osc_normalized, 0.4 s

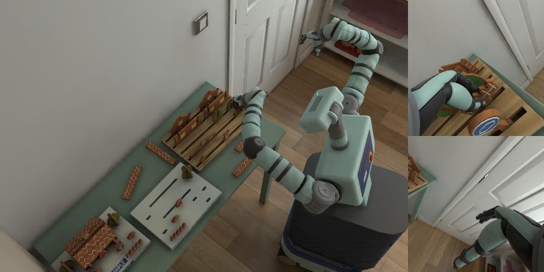R 379 -412 294, 0 0 -100, 87 -50 0, 81, tips 13 -10 103, 18 89 104, 3 90 105. L 606 -154 54, 0 0 -100, -95 33 0, 4, tips 13 -31 104, 17 -48 106, 3 -48 106. Base. Camera 223 1004 1647, 25 -50 -83, -92 -40 -4

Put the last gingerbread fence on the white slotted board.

[0.000, 0.000, 0.000, 0.000, 0.000, 0.000, -1.00, 0.000, 0.000, 0.000, 0.000, 0.000, 0.000, 0.000, 0.000, 0.000, -0.019, 0.221, 0.362, 0.002, -0.018, 0.000, 1.00, 0.000, 0.000, 0.000, 0.000, 0.000, 0.000, 0.000, 0.000, 0.000, 0.000, 0.000, 0.000]
